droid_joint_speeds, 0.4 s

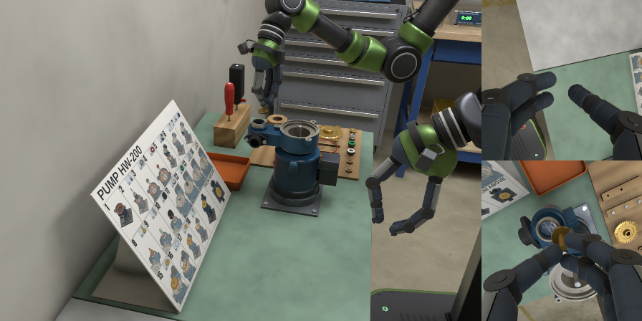R joints -13 24 98 28 -93 141, 603 -52 257, 0 -1 -100, -50 -87 1, 0, tips 0 -8 146, 12 11 148, -12 5 146. L joints 50 -6 138 43 -92 115, 400 457 293, 34 25 -91, 87 -45 20, 13, tips 0 15 145, 12 -14 147, -12 -15 147. Torso joints 723. Base. Camera 590 1042 740, 5 -85 -52, -100 -7 2

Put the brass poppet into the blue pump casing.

[-0.03, 0.00, -0.09, -0.02, 0.09, -0.02, 1.00, 0.000, 0.000, 0.000, 0.000, 0.000, 0.000, 0.000, 0.000, 0.000, 0.00, 0.00, 0.00, 0.00, 0.00, 0.00, 0.90, 0.000, 0.000, 0.000, 0.000, 0.000, 0.000, 0.000, 0.000, 0.000, 0.000, 0.000, 0.000, 0.000]
